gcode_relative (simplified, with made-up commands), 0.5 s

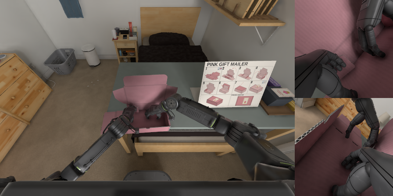R 453 -36 814, 0 1 -100, 10 100 1, 47, tips 13 12 104, 18 71 105, 4 72 105, -10 74 102, -23 75 92. L 457 86 836, 29 -6 -96, -94 19 -29, 54, tips 13 -6 105, 18 -73 105, 4 -73 105, -11 -74 102, -23 -75 91. Base. Head 0 52. Camera 125 1 1436, 62 0 -79, 0 -100 0

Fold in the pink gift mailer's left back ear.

T1 G91 G1 X0.0 Y0.0 Z0.0 A0.0 B0.0 C0.0 S53.0
T2 G91 G1 X-3.1 Y8.8 Z20.2 A-0.5 B-1.1 C-3.0 S58.8
T2 M100 (thumb) -0.1 2.7 0.0
T2 M100 (index) 0.6 -2.7 0.0
T2 M100 (middle) -0.2 -3.5 -0.1
T2 M100 (ring) 0.0 -3.2 0.0
T2 M100 (little) 1.1 -0.3 0.1
